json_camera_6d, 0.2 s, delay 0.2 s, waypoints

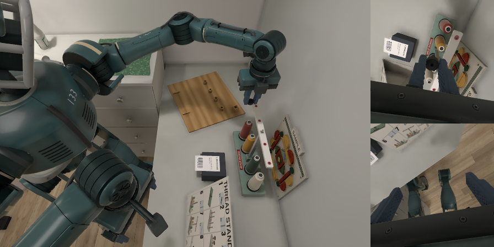R -105 194 460, 4 57 82, -41 76 -51, 110. L 221 -78 693, 3 57 82, 100 -6 0, 21. Base. Camera 858, -4 -57 -82
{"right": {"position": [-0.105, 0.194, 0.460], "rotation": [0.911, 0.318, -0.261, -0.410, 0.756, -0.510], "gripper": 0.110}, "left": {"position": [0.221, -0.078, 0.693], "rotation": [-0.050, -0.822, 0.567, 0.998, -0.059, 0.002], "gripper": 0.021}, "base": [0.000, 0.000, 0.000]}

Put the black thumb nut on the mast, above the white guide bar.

{"right": {"position": [-0.106, 0.193, 0.460], "rotation": [0.911, 0.318, -0.261, -0.410, 0.757, -0.509], "gripper": 0.110}, "left": {"position": [0.260, -0.023, 0.652], "rotation": [-0.227, -0.797, 0.560, 0.973, -0.209, 0.097], "gripper": 0.016}, "base": [-0.001, 0.000, 0.000]}
